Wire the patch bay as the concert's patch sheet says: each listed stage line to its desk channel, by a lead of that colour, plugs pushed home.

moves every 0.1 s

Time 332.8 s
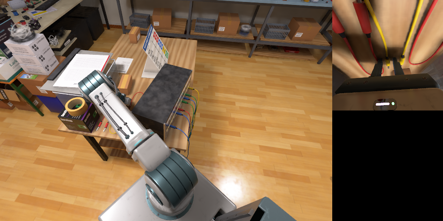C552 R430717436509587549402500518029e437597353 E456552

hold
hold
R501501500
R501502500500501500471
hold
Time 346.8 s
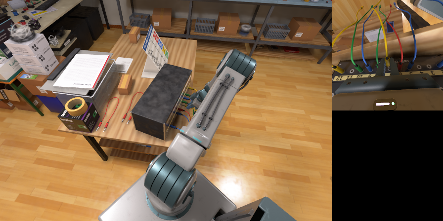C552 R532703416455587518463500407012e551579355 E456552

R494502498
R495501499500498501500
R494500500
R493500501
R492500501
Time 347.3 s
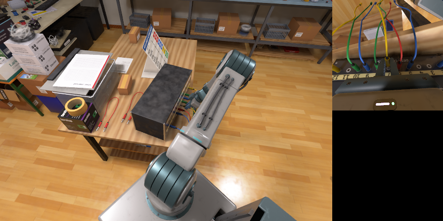C552 R529703416453587518464500407012e551580356 E456552

R493500500
R493500500
R491500501
R489500502
R488501502
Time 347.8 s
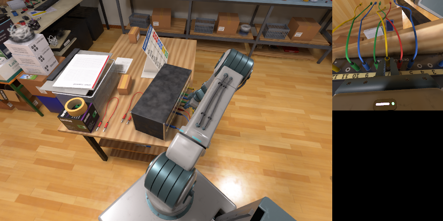C552 R527703417454587518464500407012e549580357 E456552

R486501503
R485501503
R483501504
R484501503
R482501504
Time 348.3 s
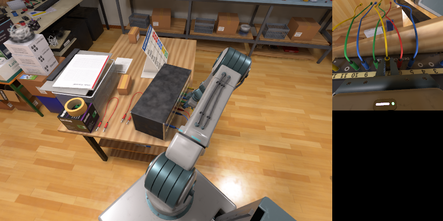C552 R526703418455588518463501407012e547579358 E456552

R480501505
R479502505
R478502506
R499500501500500500500 B500500500
hold
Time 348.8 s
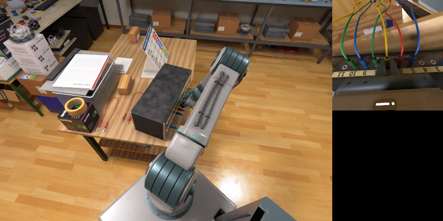C552 R524703418456588518463500407012e547579358 E456552

hold
R502501499
hold
R502500499
hold
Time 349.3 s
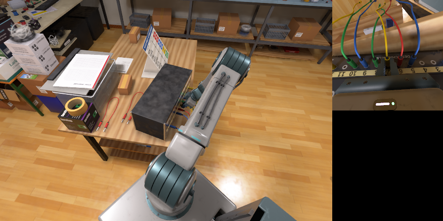C552 R524703418455588519463501407012e547579358 E456552

hold
hold
hold
hold
R503500499
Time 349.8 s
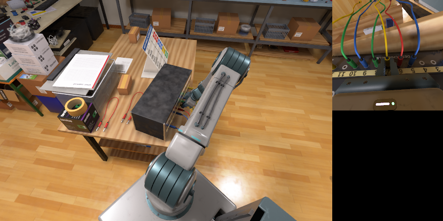C552 R524703419455587518463501407012e547579358 E456552

hold
hold
R503500499
hold
hold
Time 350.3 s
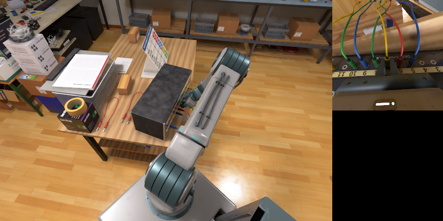C552 R524703419455587518463501407012e547579358 E456552

hold
hold
hold
hold
hold
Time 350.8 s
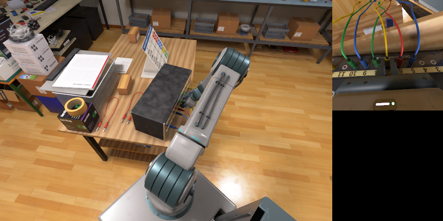C552 R524703419455587518463501407012e547579358 E456552

hold
hold
hold
hold
hold
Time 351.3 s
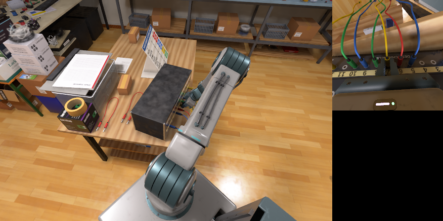C552 R524703419455587518463501407012e547579358 E456552

hold
hold
hold
hold
hold
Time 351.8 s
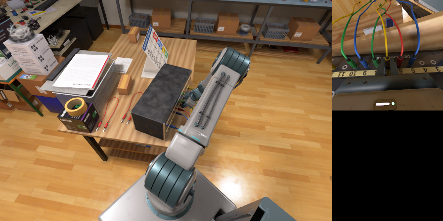C552 R524703419455587518463501407012e547579358 E456552

hold
hold
hold
hold
hold
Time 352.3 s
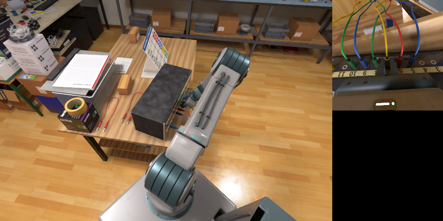C552 R524703419455587518463501407012e547579358 E456552

hold
hold
hold
hold
hold
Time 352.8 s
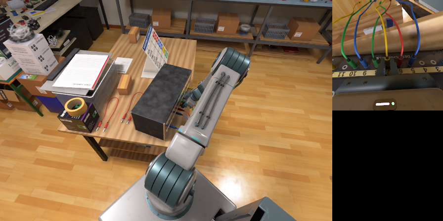C552 R524703419455587518463501407012e547579358 E456552

hold
hold
hold
hold
hold
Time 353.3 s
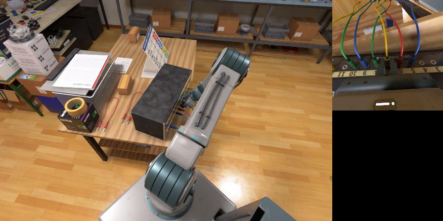C552 R524703419455587518463501407012e547579358 E456552

hold
hold
hold
hold
hold
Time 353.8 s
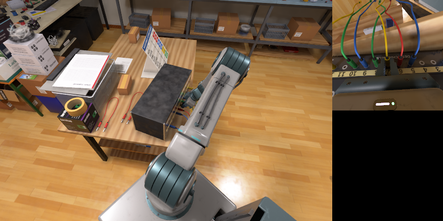C552 R524703419455587518463501407012e547579358 E456552

hold
hold
hold
hold
hold
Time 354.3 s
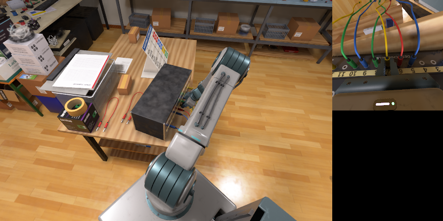C552 R524703419455587518463501407012e547579358 E456552

hold
hold
R502500499500500499510
R502500499500499500511
hold
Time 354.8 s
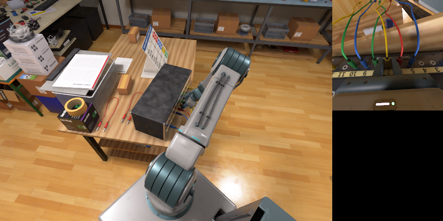C552 R524703418455587518464501407023e547579358 E456552

R501499500
R504495498
R508487496499499500500
R513472493499497497500
R513458491498493494503
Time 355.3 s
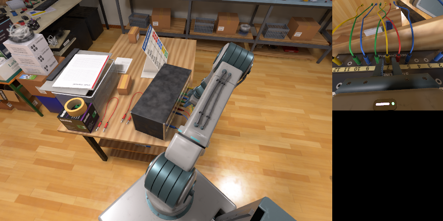C552 R527697417456588516466500406023e547574355 E456552

R502446492497488489500
R490440494495483484500
R479438496496479481500
R472440496497477481504
R462447496499475485500
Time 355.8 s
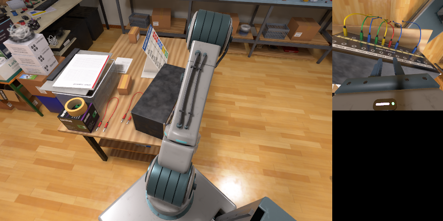C552 R520664414481598500501500400030e523549350 E456552

R451456497500473490503
R441471496499471498500
R434484495497471504503
R431493495496471509500
R429498495494472510503
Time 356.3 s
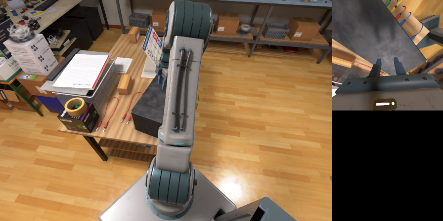C552 R488653412481597488551499414039e509543347 E456552

R430502493493473510500e483518520
R431506493492473510500
R434515494492474508500
R438525495494476506500
R445537495496479503500
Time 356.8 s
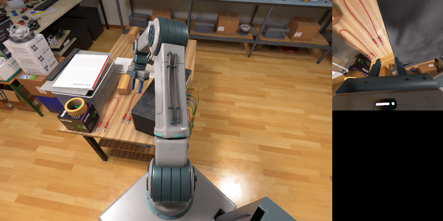C552 R453661409479592466584499446039e498557360 E456552

R452545496497482502503
R458552497499485501500
R463557498501486500500
R469560498501488500500
R475561498501491500500
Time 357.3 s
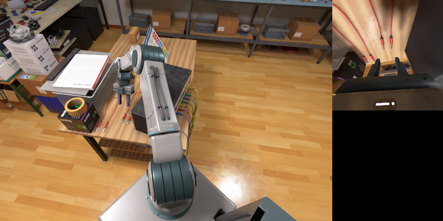C552 R433690407488591460596499470042e481582371 E456552

R484559500501494500500
R491552500501496500500
R496538500
R499524501
R500511501
